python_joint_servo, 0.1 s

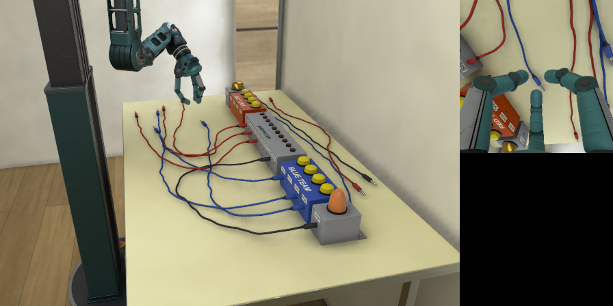R joints -60 -12 113 -49 -111 -81, 266 119 911, 13 -8 -99, -61 78 -15, 27, tips 0 -22 153, 19 11 153, -19 11 152. Torso joints 823. Base. Camera 123 -1321 1417, 17 88 -45, 98 -19 -1
arm.servo_j([-1.045, -0.218, 1.968, -0.861, -1.934, -1.422])
arm.gripper.move(0.027)
arm.move_thumb(0.000, -0.022, 0.153)
arm.move_index(0.019, 0.011, 0.153)
arm.move_middle(-0.019, 0.011, 0.152)
torso.move(0.823)
base.move(0.000, 0.000, 0.000)

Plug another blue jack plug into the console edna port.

arm.servo_j([-1.265, -0.177, 1.900, -0.805, -1.916, -1.387])
